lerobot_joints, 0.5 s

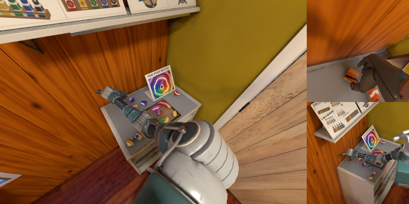R joints 39 13 -3 57 -22 -78 64, 662 -363 910, 1 -2 -100, 40 -92 2, 35, tips 15 12 124, 15 81 126, 6 44 74, -10 40 66, -21 39 60. Torso joints 839. Base. Head -53 49. Camera 102 -66 1557, 39 -52 -76, -80 -60 0
{"j1.pos": 38.8, "j2.pos": 12.7, "j3.pos": -3.4, "j4.pos": 56.8, "j5.pos": -22.4, "j6.pos": -78.1, "j7.pos": 64.5, "grip.pos": 37, "thumb_x.pos": 14.9, "thumb_y.pos": 12.3, "thumb_z.pos": 124.3, "index_x.pos": 14.7, "index_y.pos": 81.3, "index_z.pos": 125.8, "middle_x.pos": 5.9, "middle_y.pos": 43.6, "middle_z.pos": 73.8, "ring_x.pos": -9.6, "ring_y.pos": 40.1, "ring_z.pos": 65.7, "little_x.pos": -21.0, "little_y.pos": 38.7, "little_z.pos": 59.5, "t1.pos": 838.7, "forward.pos": 0.0, "left.pos": 0.0, "turn_left.pos": 0.0, "pan.pos": -52.9, "tilt.pos": 49.0}

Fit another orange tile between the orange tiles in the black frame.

{"j1.pos": 38.6, "j2.pos": 12.6, "j3.pos": -3.4, "j4.pos": 55.1, "j5.pos": -22.3, "j6.pos": -76.3, "j7.pos": 65.0, "grip.pos": 36, "thumb_x.pos": 15.2, "thumb_y.pos": 11.8, "thumb_z.pos": 124.3, "index_x.pos": 14.7, "index_y.pos": 82.1, "index_z.pos": 125.8, "middle_x.pos": 6.5, "middle_y.pos": 43.5, "middle_z.pos": 73.8, "ring_x.pos": -9.6, "ring_y.pos": 40.3, "ring_z.pos": 65.2, "little_x.pos": -21.2, "little_y.pos": 39.1, "little_z.pos": 59.2, "t1.pos": 838.6, "forward.pos": -0.2, "left.pos": 0.0, "turn_left.pos": 0.0, "pan.pos": -52.9, "tilt.pos": 48.9}
